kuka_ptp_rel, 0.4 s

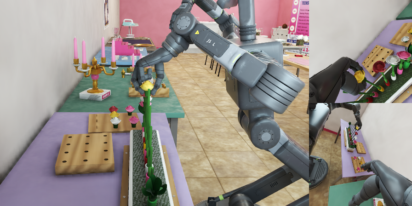R joints 37 110 15 110 145 -89 -27, 290 -329 397, 0 0 -100, 50 86 0, 96, tips 15 -12 123, 21 106 124, 4 106 125, -13 107 122, -28 104 102. L joints 113 82 -74 127 79 -84 38, 431 341 261, 7 9 -99, -99 8 -7, 18, tips 15 -28 124, 24 -62 126, 6 -60 124, -10 -42 57, -22 -41 53. Torso joints 181. Base. Camera 385 1259 501, 2 -96 -29, -100 -3 3

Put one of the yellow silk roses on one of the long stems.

L: PTP_REL {A1 -0.58, A2 0.37, A3 -0.30, A4 0.46, A5 -0.53, A6 0.68, A7 0.22}
L: GRIP(16.6)
L: SET_thumb({thumb_x -0.8, thumb_y 4.9, thumb_z 1.0})
L: SET_index({index_x 0.8, index_y -4.1, index_z 1.1})
L: SET_middle({middle_x 0.1, middle_y -1.6, middle_z 0.7})
